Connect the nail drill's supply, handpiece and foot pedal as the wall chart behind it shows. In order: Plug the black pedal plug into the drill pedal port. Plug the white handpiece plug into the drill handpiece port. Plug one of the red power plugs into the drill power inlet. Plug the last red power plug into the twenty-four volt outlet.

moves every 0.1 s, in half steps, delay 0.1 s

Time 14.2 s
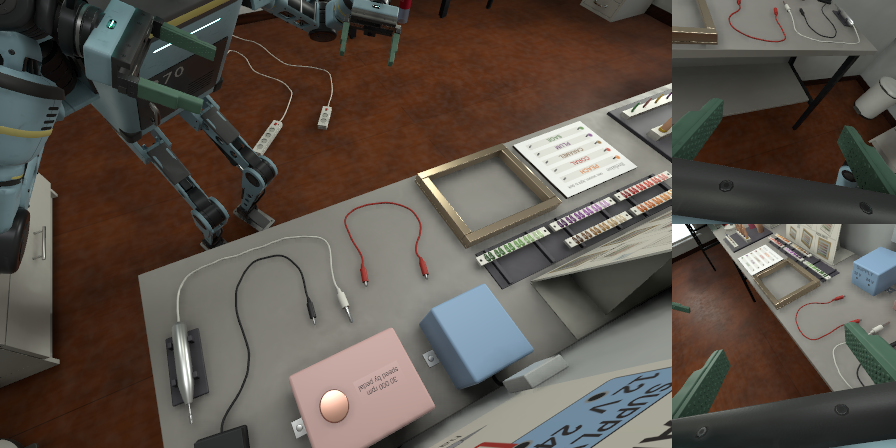C557 R457574360589545505504503400110e379603310 L520616445485547413401488510110e492640538

hold
B502500496
B506499485
B511497470
B516495455
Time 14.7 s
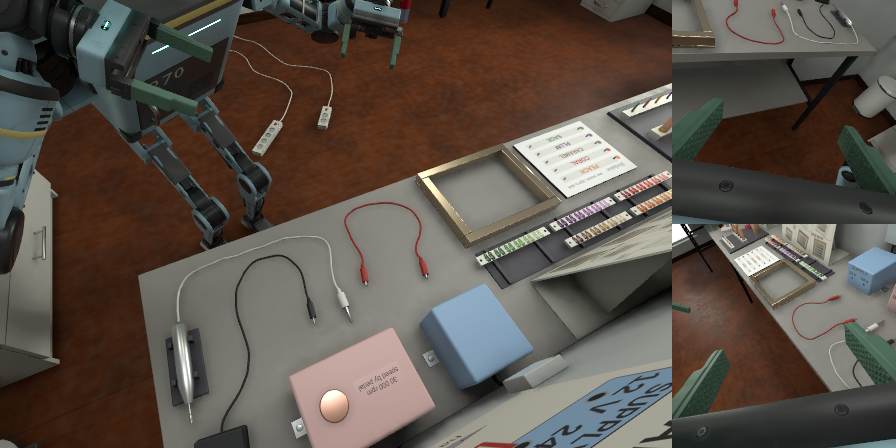C557 R455573357589545503502503400110e378603310 L521616441482547414402488513110e494640535

B521493444
B524492435
B526492430
B527492428
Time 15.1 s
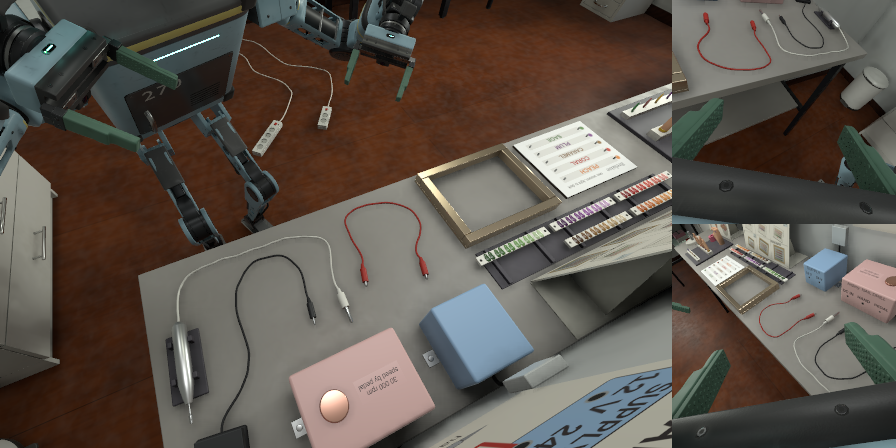C557 R442574339588545487484503401110e359603306 L522616409467547418406488530110e511640510

B526492430
B524493435
B521494443
B516495454
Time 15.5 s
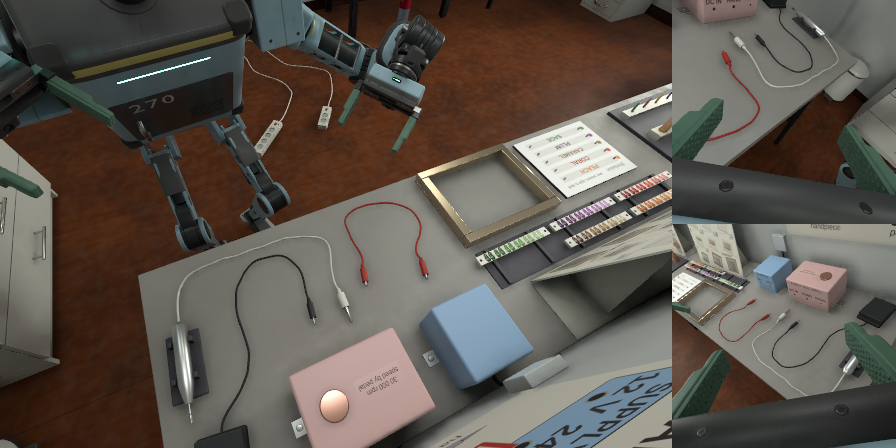C557 R424574321584545469464503407110e336603306 L516616374451548427414488549110e526640474

B511496467
B506498482
hold
hold
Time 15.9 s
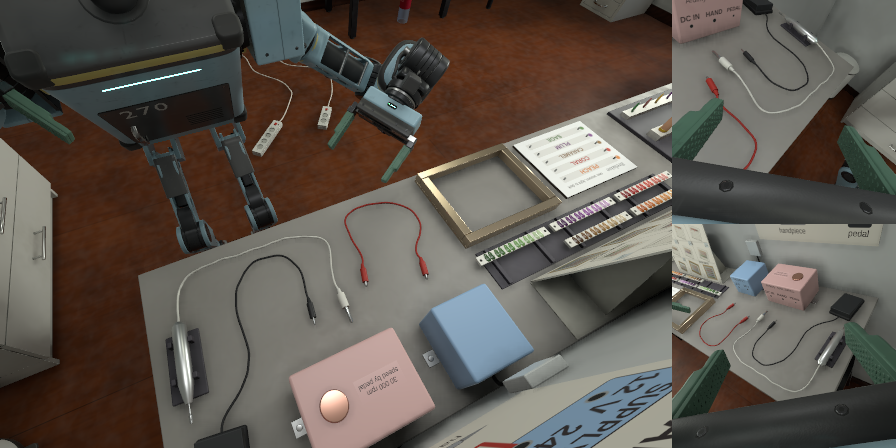C557 R415574315581545463456503410110e323603308 L512616359445548431418488556110e531640455

hold
hold
hold
hold
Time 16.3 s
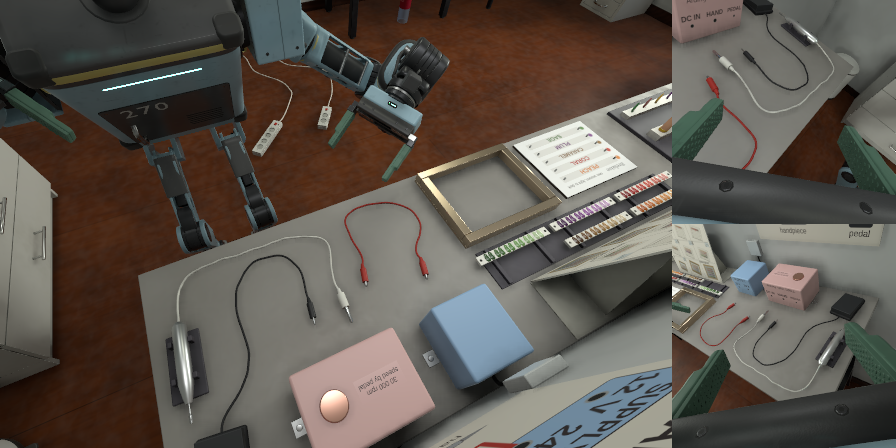C557 R415574315581545463457503410110e324603308 L512616360446547431418488556110e531640455

hold
L497504493502496499497
L493508481505492497489
L489512468512488497500
L484518457516482497481
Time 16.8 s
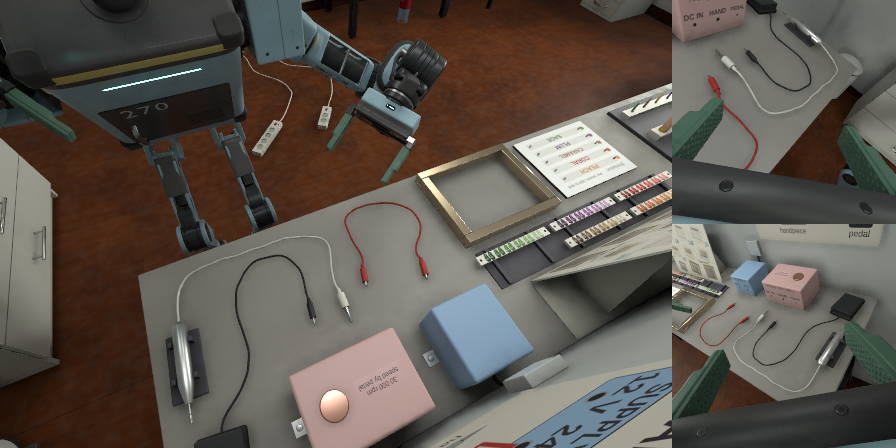C557 R415574315581545463457503410110e324603308 L511617358448549430416487553110e532639455

L482522449517478494500
L481522447517476494487e523478456
L481522447517476494500e517484443
L479522448519478493491e512488432
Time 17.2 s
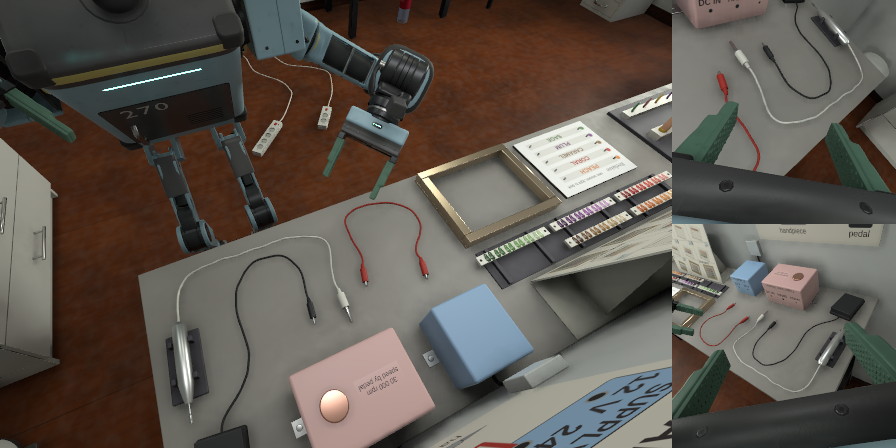C557 R415574315581545463457503410110e324603308 L507621348460559430409485539083e537634448

L479522448519478493500e506494424
L480522450517478494492
L480522450516478492500
L480520450518478491492
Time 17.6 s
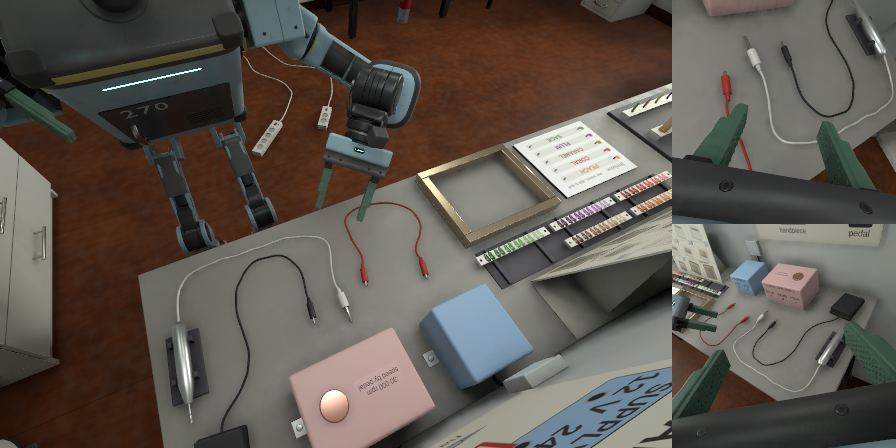C557 R415574315581545463457503410110e324603308 L503625336474570433404485521066e538632432

L480520450519478493500
L480520450517478494491
L480520450516478492500
L479520450516478492492
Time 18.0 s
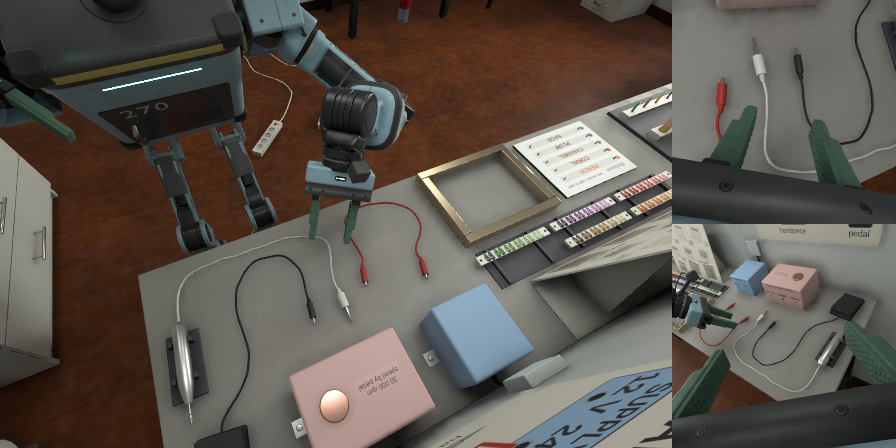C557 R415574315581545463457503410110e324603308 L499629325488579440401488503049e535632413

L479520450518476491500
L481520451518476491492e479468428
L482518453516478492500e490450438
L486516456514480493497e489448445
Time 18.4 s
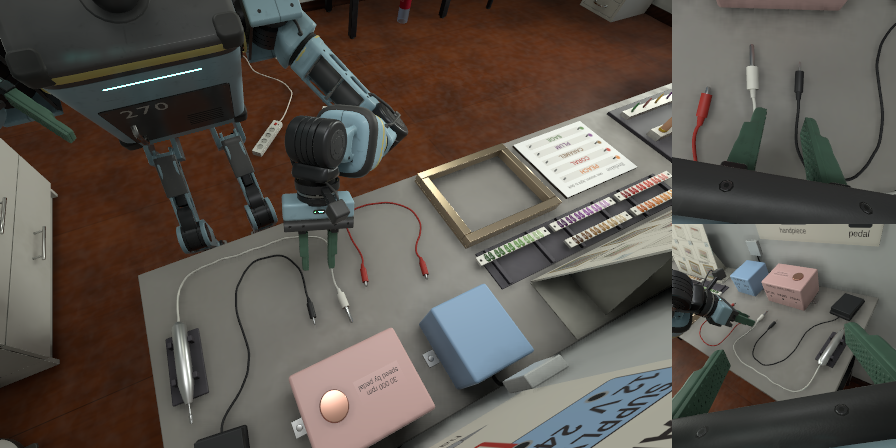C557 R415574315581545463457503410110e324603308 L494634314503586450401494485033e528629396

L486512467511484495500e488462457
L491506480507490497500e492476473
L496502491e497490488
hold
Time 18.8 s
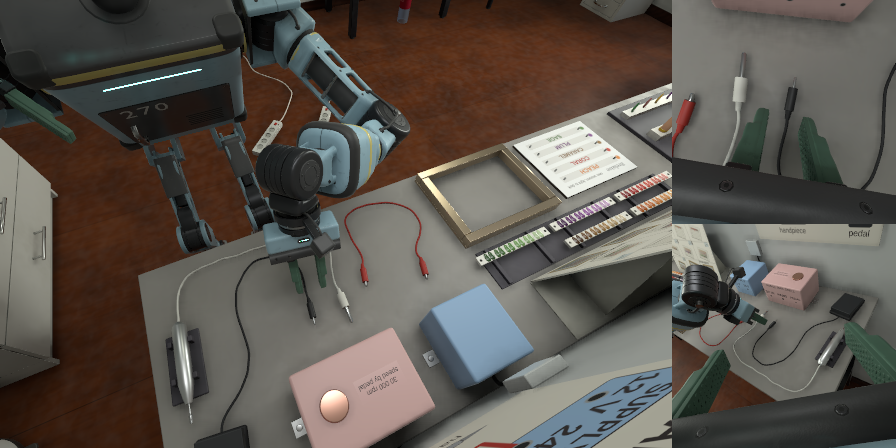C557 R415574315581545463457503410110e324603308 L491636307512590458404500473030e526620387

L500502500
hold
L499502498
L499512494
L500524487
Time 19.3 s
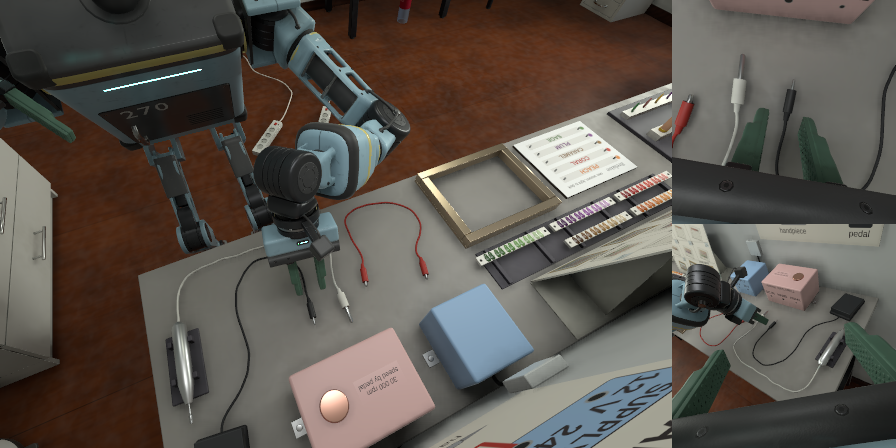C557 R415574315581545463457503410110e324603308 L491636306512590458404500473030e526620386

L500540478
L500550471
L502544477
L502528486
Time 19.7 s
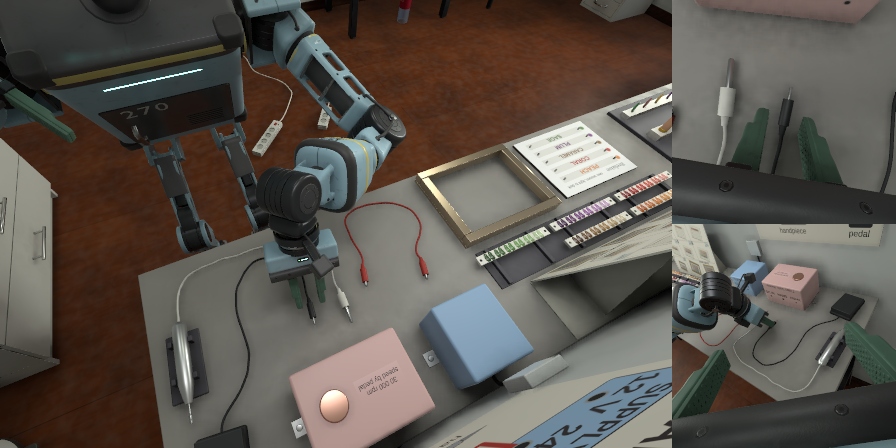C557 R415574315581545463457503410110e324603308 L490644301512590459404500473030e524622385

L501512493
hold
L500500500
L500500500500500500470
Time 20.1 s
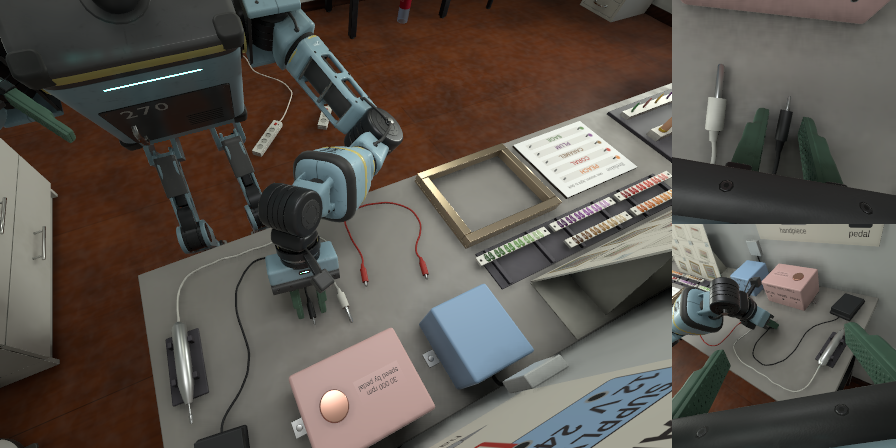C557 R415574315581545463457503410110e324603308 L491648299512590459404500473030e523624385

hold
hold
hold
hold
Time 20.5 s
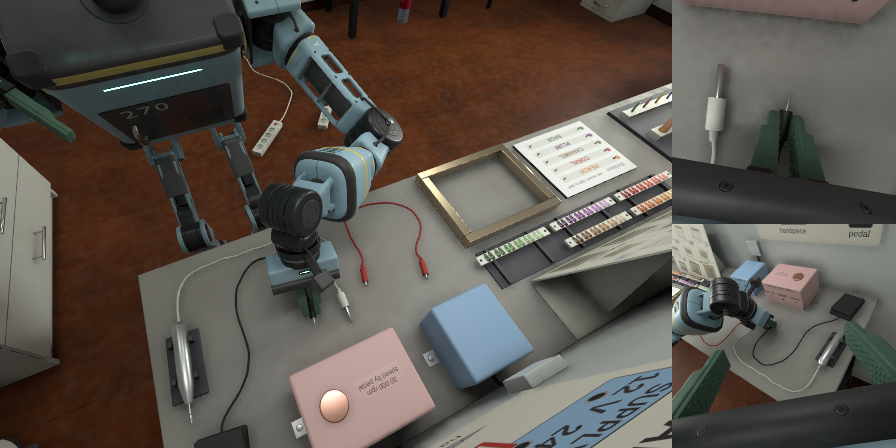C557 R415574315581545463457503410110e324603308 L491648299512590459404500473010e523624385

hold
L498486496
L497470490500498500500
L491460471500492500500
L484460452500484500500
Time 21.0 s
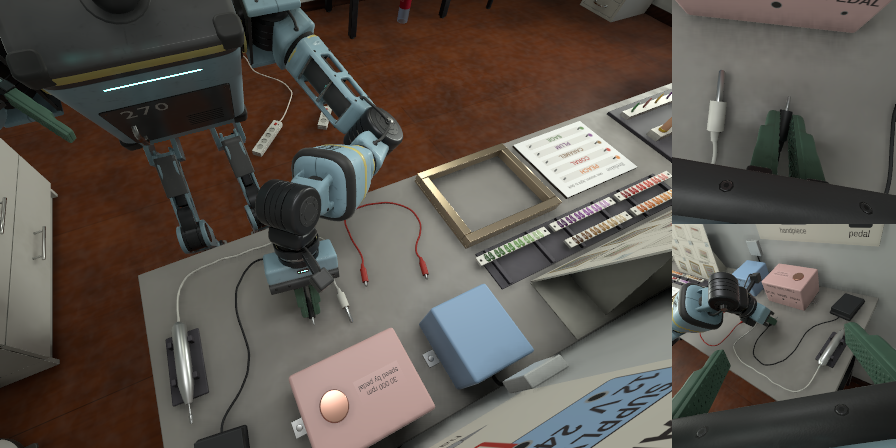C557 R415574315581545463457503410110e324603308 L490644298512590459404500471010e522622384

L479476437500480500500
L481496432499482498500
L492504442497488499500
L503504461497494499500
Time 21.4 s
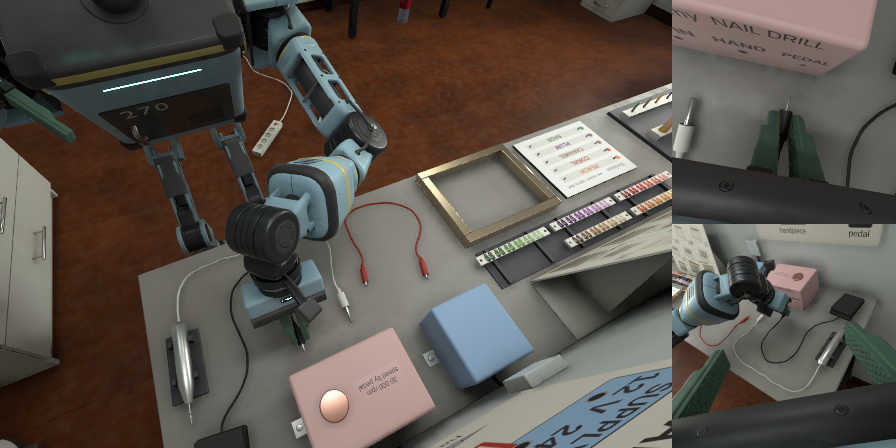C557 R415574315581545463457503410110e324603308 L486640284517590461409500460010e513616372

L507504481
L504502494
hold
hold
hold
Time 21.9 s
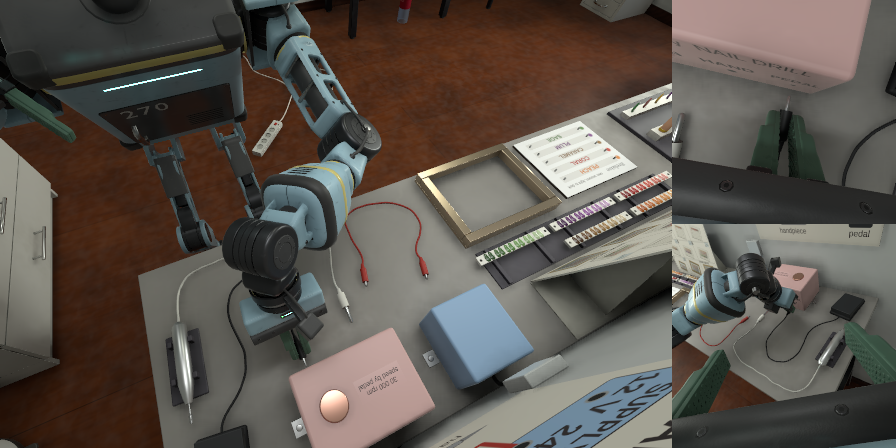C557 R415574315581545463457503410110e324603308 L487640281518590460409500458010e509615370

L503500492
L506500484
L505500482
L506500484
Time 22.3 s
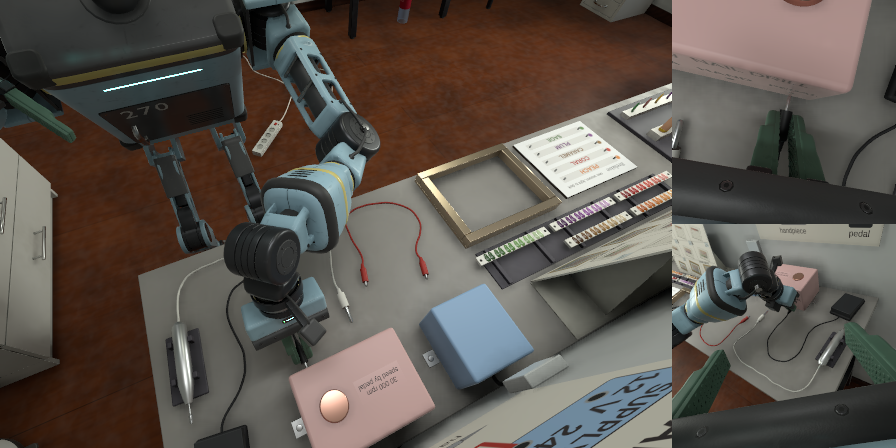C557 R415574315581545463457503410110e324603308 L488641278518590461409500458010e509614369

L507500483
L509500482
L509500482
L511500481
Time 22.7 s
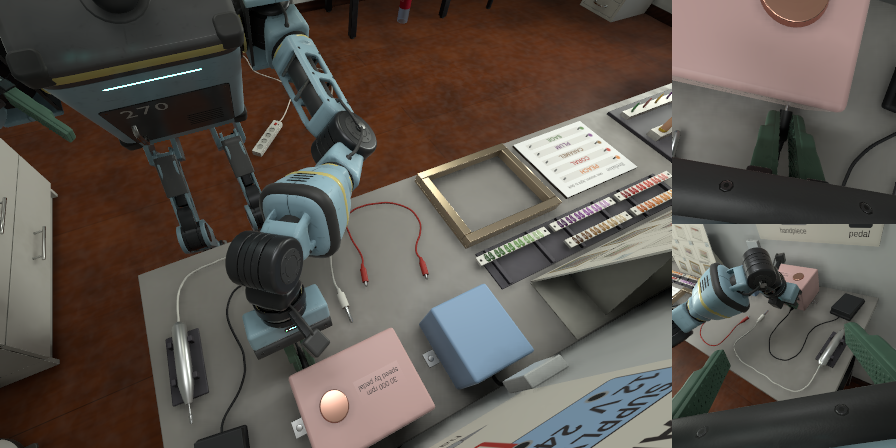C557 R415573315581545463457503410110e324603308 L489640276518590461409500458010e507612367

L509500482
hold
L503500496
L501500502
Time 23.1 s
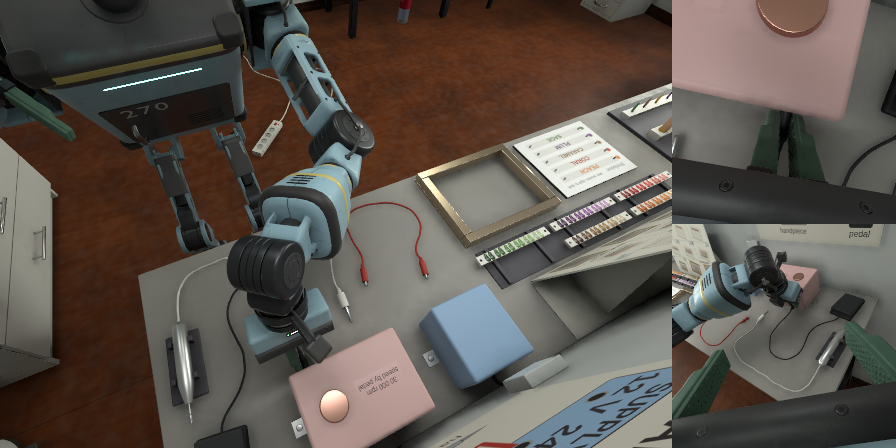C557 R415573316581545463457503410110e324603308 L489640275518591462409500458010e506611366

L499500503
hold
hold
L499500503500500500520
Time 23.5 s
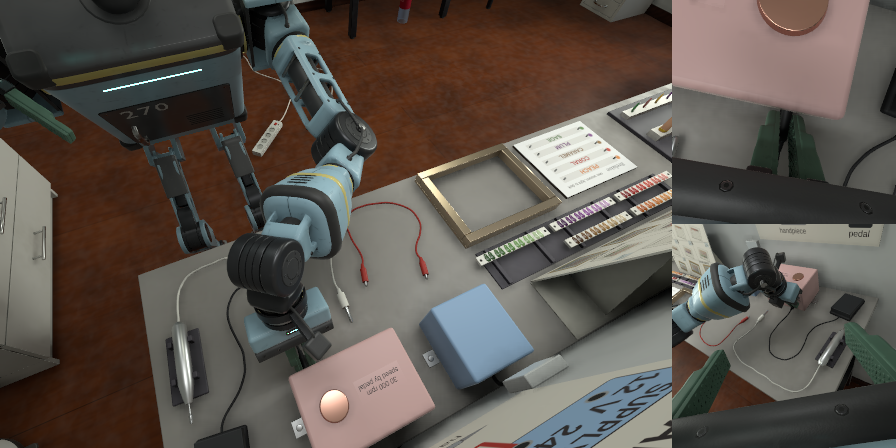C557 R415574315581545463457503410110e324603308 L489641275518590460409500458010e507612367

hold
hold
hold
hold
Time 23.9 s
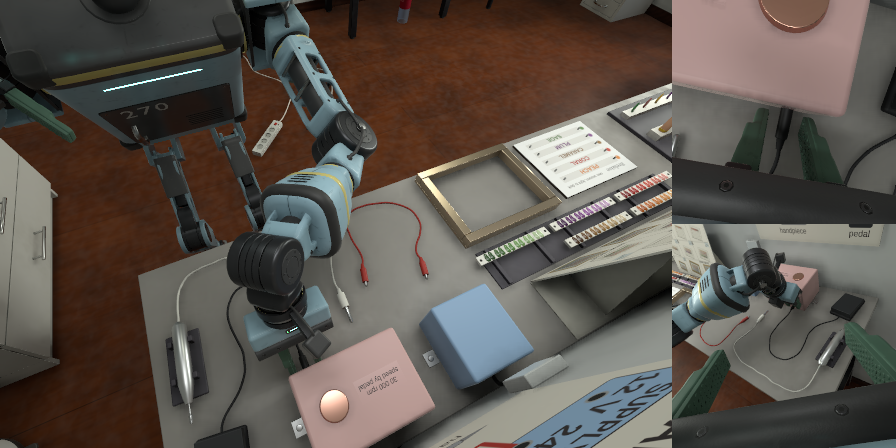C557 R415574315581545463457503410110e324603308 L489641275518590460409500458030e507612367

hold
L497488504
L496474511
L497462526
L502460541
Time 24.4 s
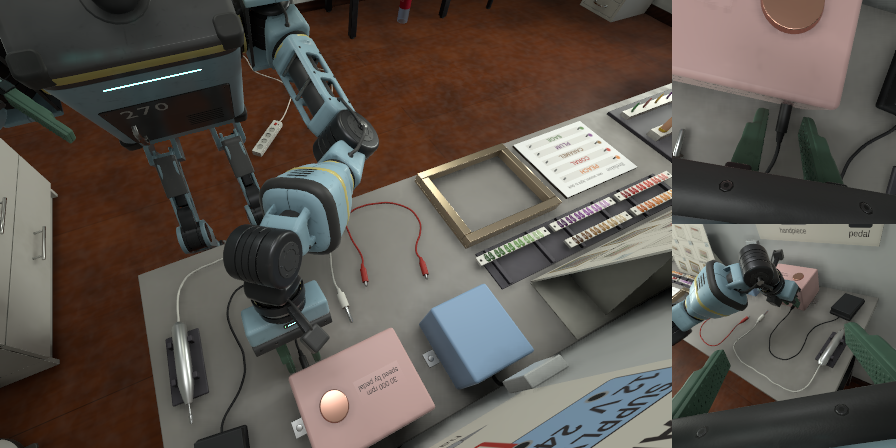C557 R415574315581545463457503410110e324603308 L488637277518590460409500458030e507611367

L514476558503502501500
L526494569503504501503
L538506579501506502500
L541508585501506502500
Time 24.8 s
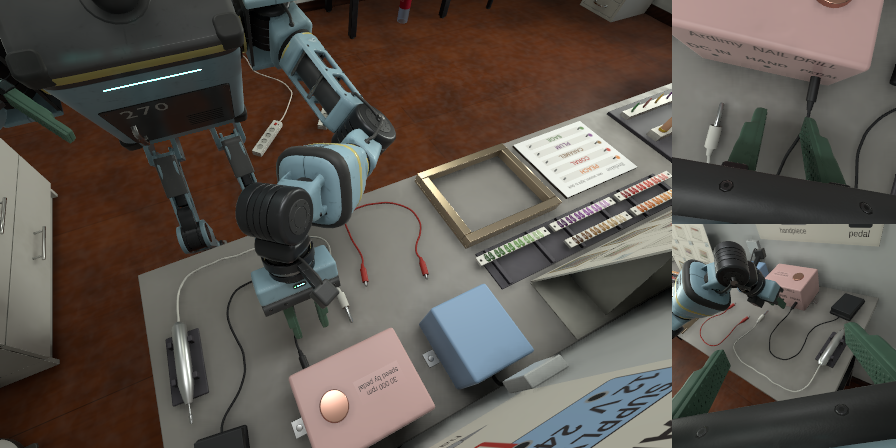C557 R415574315581545463457503410110e324603308 L492632290517590460408500460033e516613374

L540508583503506501500
L536506576
L528506558502504499500e545492552
L517504536e533486537
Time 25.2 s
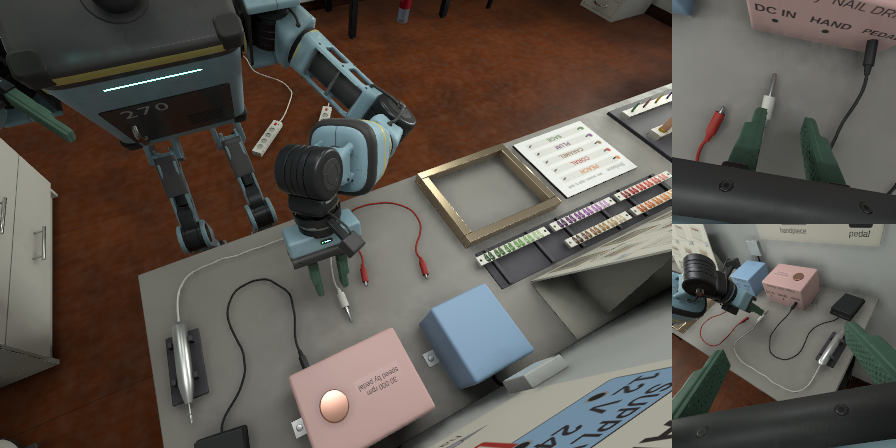C557 R415574315581545463457503410110e324603308 L501634307516590460407500463033e529617388

L509502518
hold
L500500500501500502500
hold
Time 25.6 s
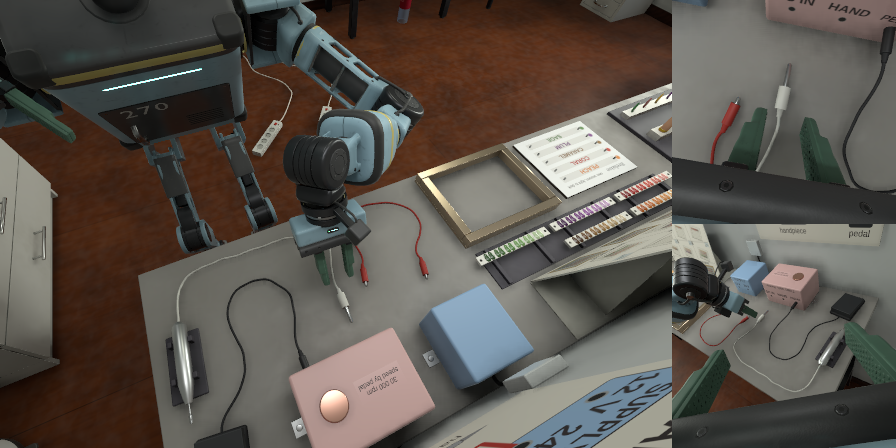C557 R415574315581545463457503410110e324603308 L502634310516590460407500464033e533616393

hold
L504514494
L507530488
L512548479
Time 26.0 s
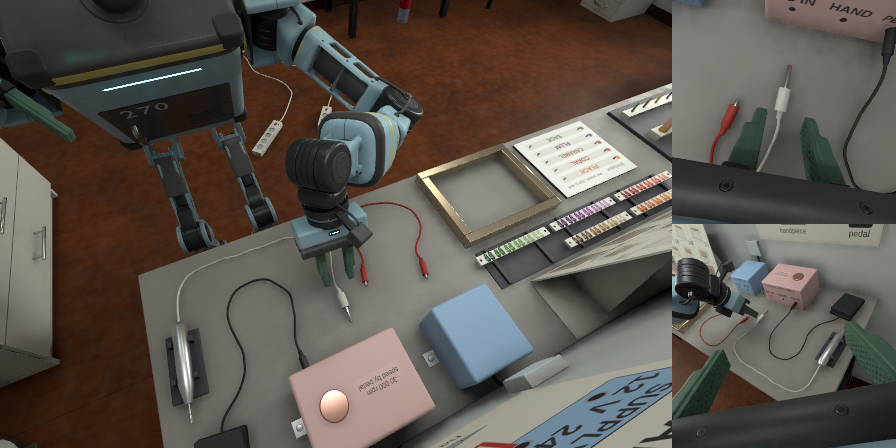C557 R415574315581545463457503410110e324603308 L503636309515590460407500464033e533616393

L514558473
L512550479
L507534486
L503514492
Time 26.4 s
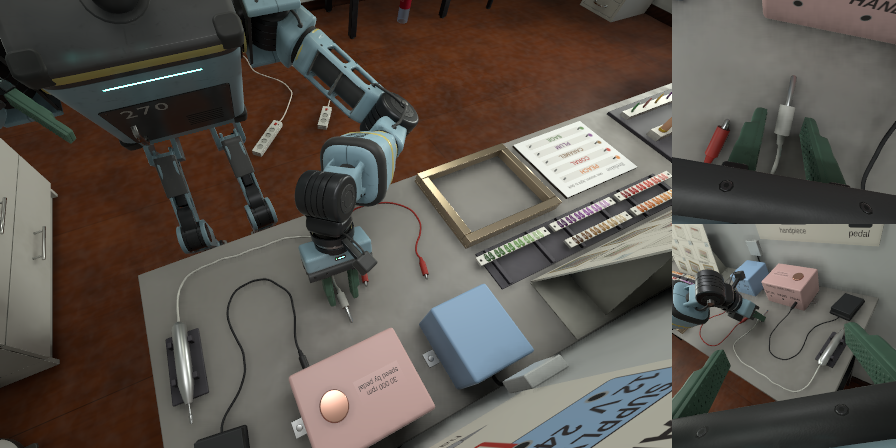C557 R415574315581545463457503410110e324603308 L505647305515591460407500464033e531620393

hold
hold
L498500501500500500467
hold
hold
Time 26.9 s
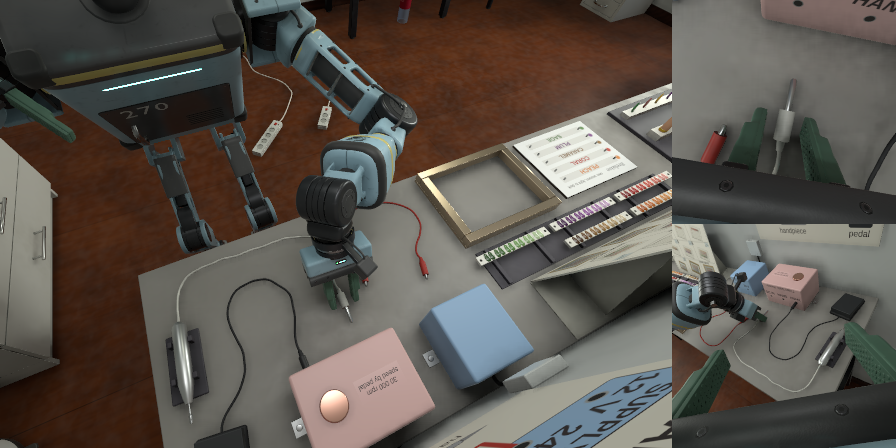C557 R415574315581545463457503410110e324603308 L505648304515590460407500464029e531621393

L500500500
hold
hold
L499488498
L497472493
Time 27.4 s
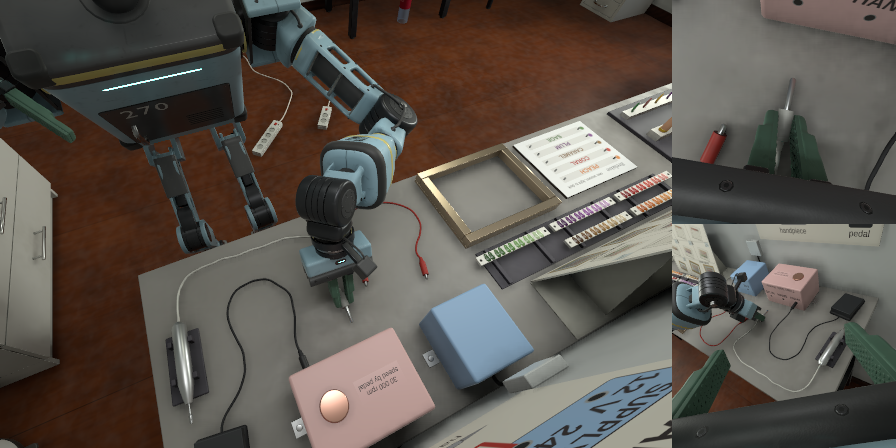C557 R415574315581545463457503410110e324603308 L505648304515590460407500464013e531621393

L485460478500496500500
L472460465500492500500
L464476453499492498500
L465494450499492498500
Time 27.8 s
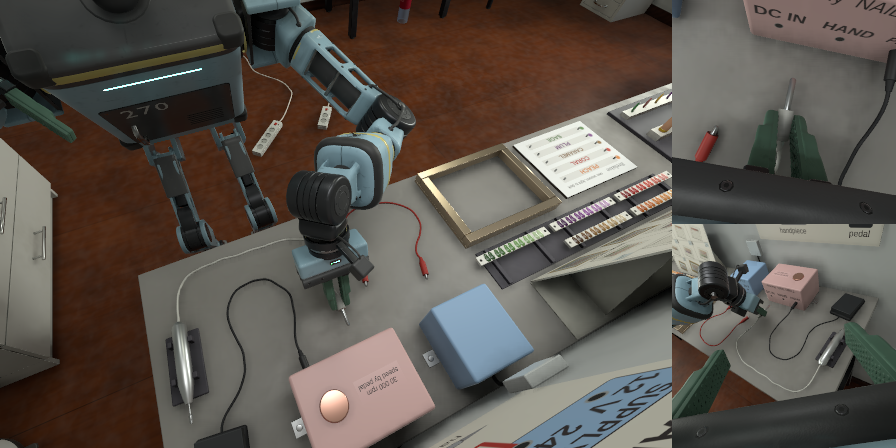C557 R415574315581545463457503410110e324603308 L502641300516591461408499462013e528617387

L480504458
L496506469500498500500
L503504483
hold
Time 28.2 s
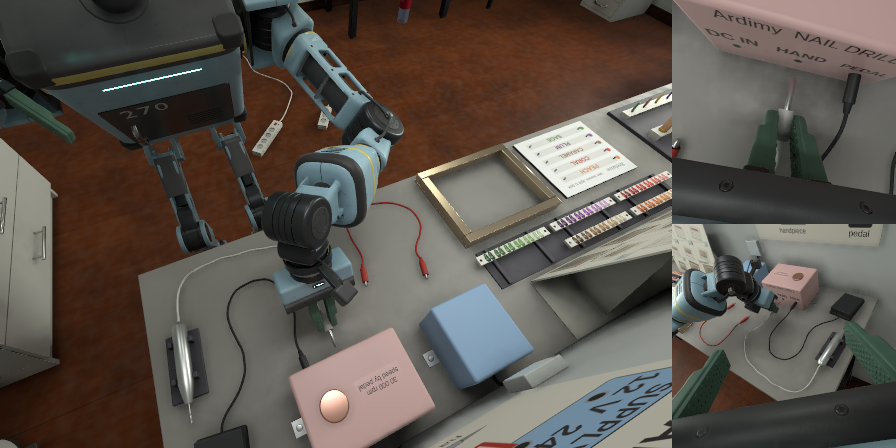C557 R415574315581545463457503410110e324603308 L497641291518591461409500458013e521615379

hold
L500500500
hold
L500500496
L504500489503500501500
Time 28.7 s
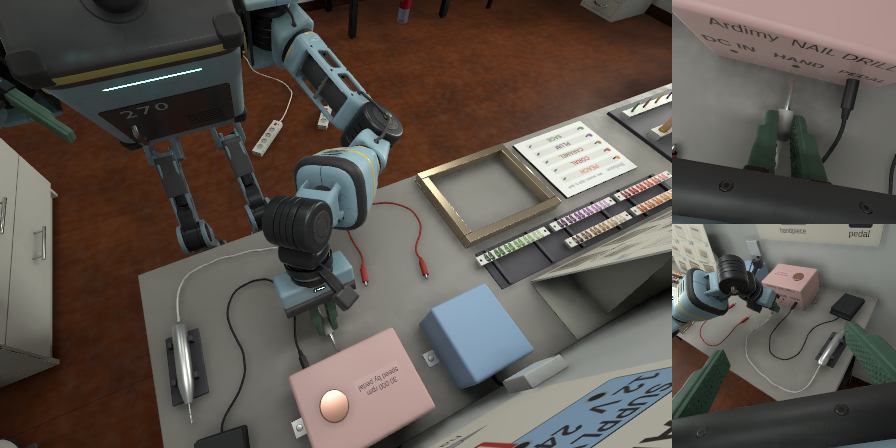C557 R415574315581545463457503410110e324603308 L498641290518590461409500458013e521615378

L507498483504500503500
L510498480
L512500479
L512500479
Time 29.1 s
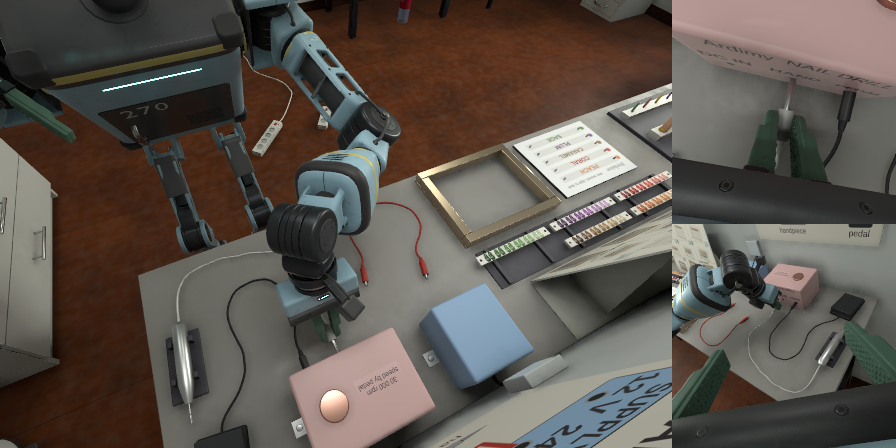C557 R415574315581545463457503410110e324603308 L499641287517591463409500458013e519614376

L510500480
L513500476
L513500476
L514500473497498499500
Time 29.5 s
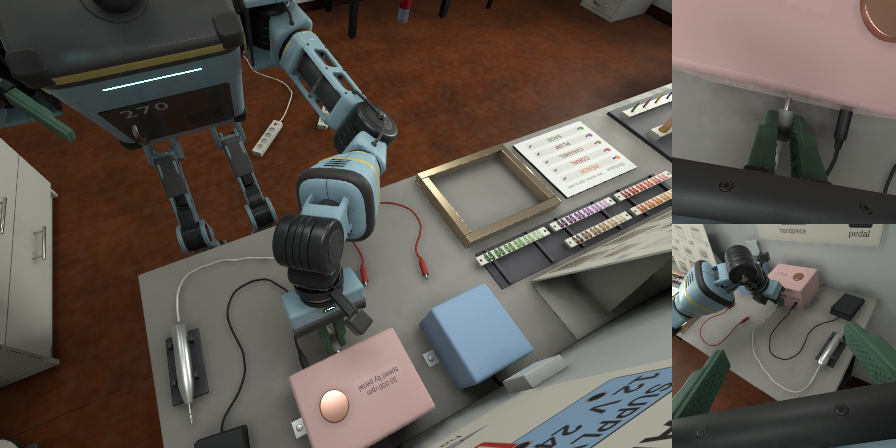C557 R415573315581545463457503410110e324603308 L501641283516592464409500459013e517612374

L511500477
L508500485
L506500490
L504500498
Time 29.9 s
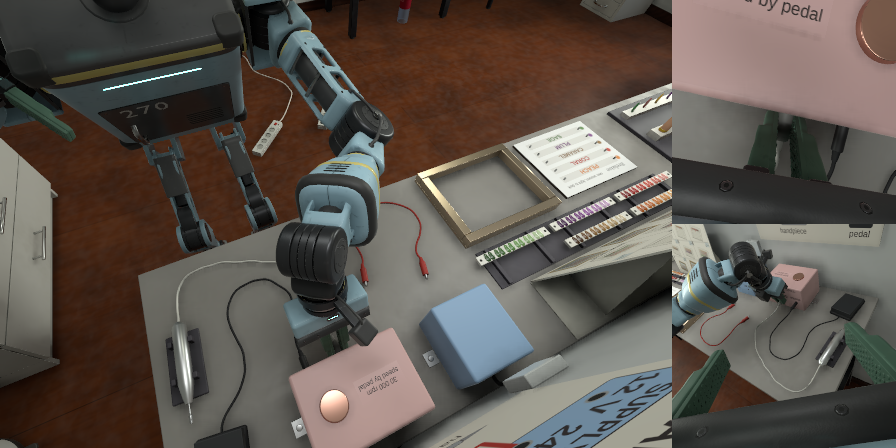C557 R415573316581545463457503410110e324603308 L502641281516592465409500458013e515610372

L501500502
hold
hold
hold
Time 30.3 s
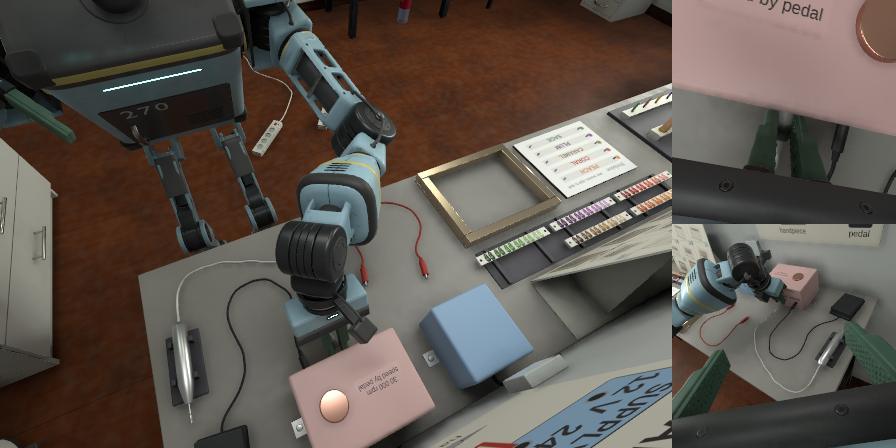C557 R415574315581545463457503410110e324603308 L502641281517592463409500458013e516611373

hold
hold
L501500502
hold
hold
L501500502500500500520
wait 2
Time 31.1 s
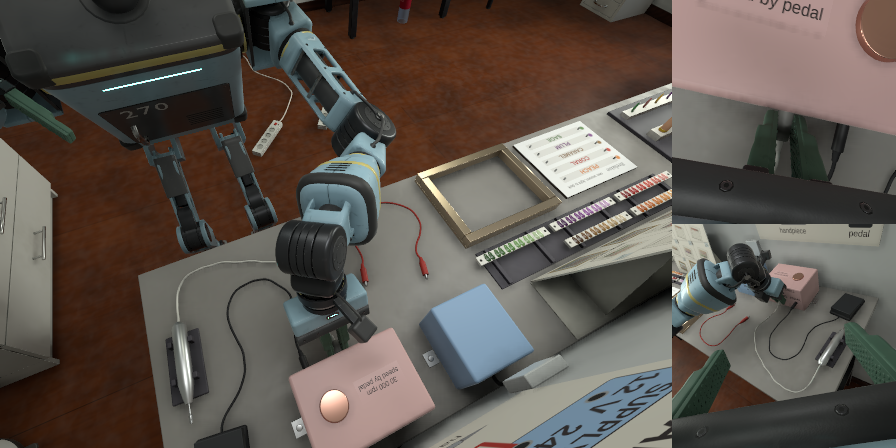C557 R415574315581545463457503410110e324603308 L502641281517591463409500458020e516611373

hold
hold
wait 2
L496484506
L494468516
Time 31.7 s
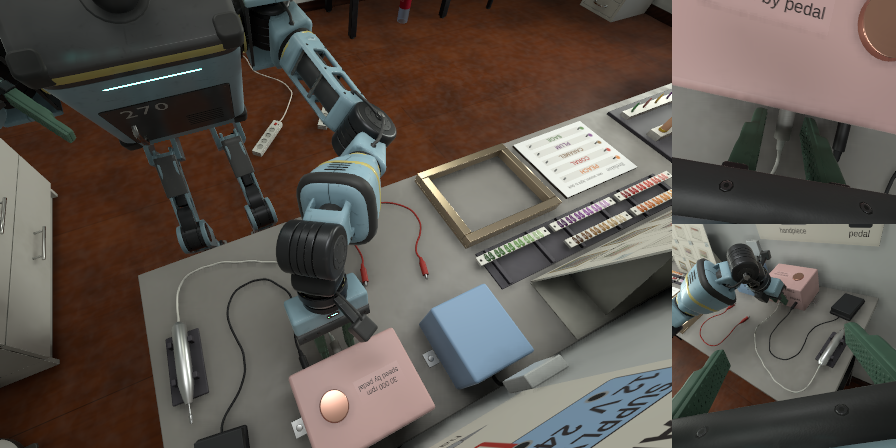C557 R415574315581545463457503410110e324603308 L502641281517591463409500458033e516611373

L498458532500504500500
L504462551500508500500
L518478569500514500500
L527498585500518500500
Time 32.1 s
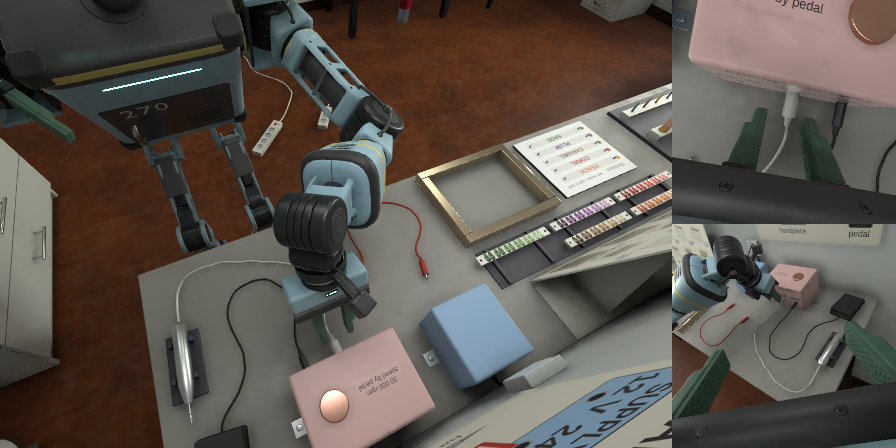C557 R415574315581545463457503410110e324603308 L502633288516591462408500461033e521610377

L534506595500520500500
L534508599501522502497
L533506597501522502500
L532506591500522500500
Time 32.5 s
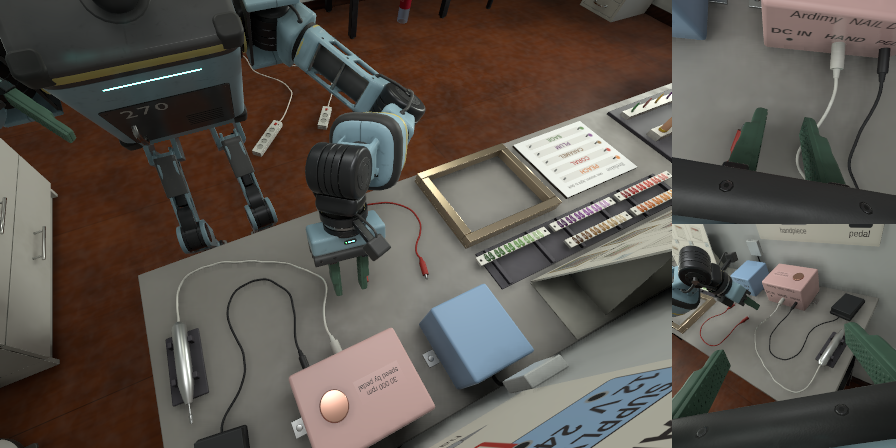C557 R415574315581545463457503410110e324603308 L509633307511591459403500474030e535614394

L525506570500518500500
L516504548503510501500
L508502521503504501500
L503502505
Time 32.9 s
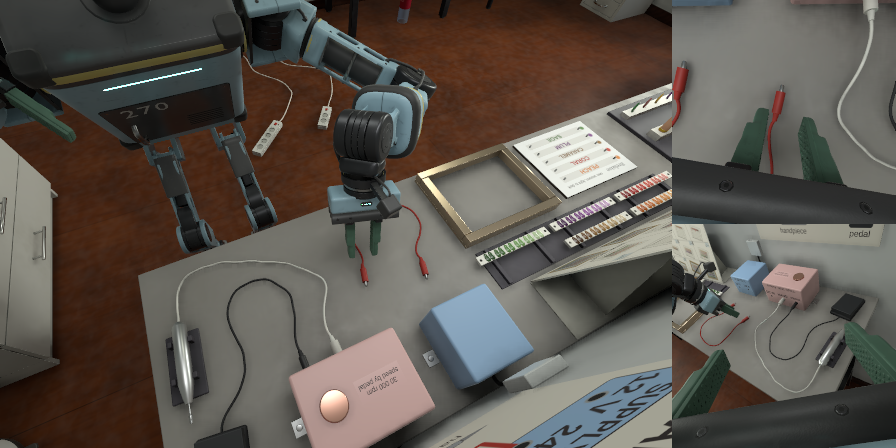C557 R415574315581545463457503410110e324603308 L514634323506591458401500486030e542614410

hold
hold
L502514495
L505530487500502500500
